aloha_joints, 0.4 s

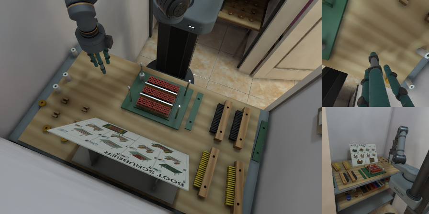R joints -7 46 25 113 -13 50 -121, 475 -187 95, -1 1 -100, 94 -35 -1, 44. Torso joints 757. Base. Camera 887 205 838, -40 -11 -91, -37 93 5
[-0.126, 0.798, 0.436, 1.970, -0.229, 0.874, -2.115, 0.34, 0.757, 0.000, 0.000, 0.000]

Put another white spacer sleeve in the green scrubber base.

[0.074, 0.631, 0.649, 1.588, -0.288, 1.063, -2.203, 0.34, 0.757, 0.000, 0.000, 0.000]
